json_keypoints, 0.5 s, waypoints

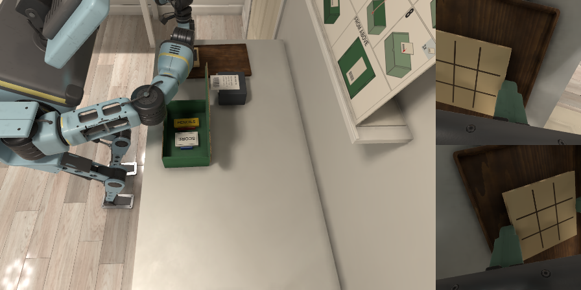R 494 211 43, -1 31 -95, 0 95 31, 0. L 488 341 45, 0 -12 -99, -3 99 -12, 0. Base. Camera 554 -651 898, 5 48 -87, 100 -5 3
{"right": {"points": [494.7, 174.3, 157.5, 493.8, 201.6, 40.2, 493.8, 220.6, 46.3]}, "left": {"points": [487.1, 355.9, 164.0, 487.3, 351.3, 43.7, 488.0, 331.5, 46.1]}, "base": [0.0, 0.0, 0.000]}

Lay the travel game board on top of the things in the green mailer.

{"right": {"points": [492.7, 177.1, 170.0, 491.8, 205.3, 52.9, 491.8, 224.6, 59.4]}, "left": {"points": [486.9, 351.8, 176.6, 487.2, 345.4, 56.4, 487.8, 325.1, 59.2]}, "base": [-0.2, 0.4, 0.000]}
